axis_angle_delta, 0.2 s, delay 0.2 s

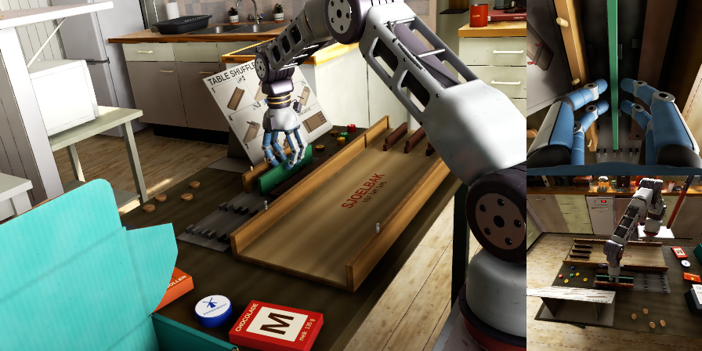R 910 -334 52, -1 0 -100, -100 1 1, 18, tips 19 -17 146, 18 17 147, -18 16 146, -18 -17 147. Base. Camera 223 691 543, 55 -74 -39, -82 -55 -12

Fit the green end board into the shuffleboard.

position: 0.1 0.0 0.0; gripper: 0.0; thumb: 0.0 0.9 0.1; index: 0.0 -1.0 0.0; middle: 0.0 -0.8 0.1; ring: 0.0 0.9 0.0
base: 0.0 0.0 0.0
